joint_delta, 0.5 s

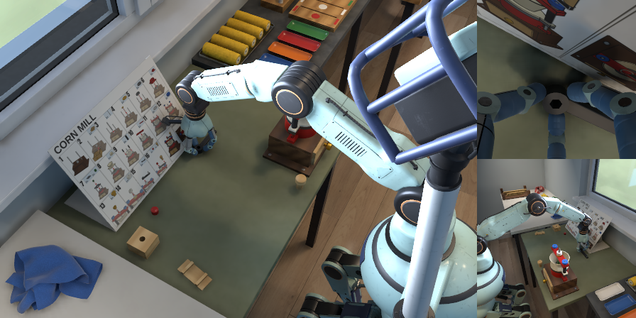R joints 2 50 62 1 57 88, 619 -27 17, 0 0 -100, -1 -100 0, 25, tips 0 -20 146, 18 10 147, -18 11 147. Torso joints 188. Base. Camera 20 762 1190, 31 -54 -78, -86 -50 0

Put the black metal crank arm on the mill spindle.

R500500501500500500476t500530482i464480473m536478471 B500500500
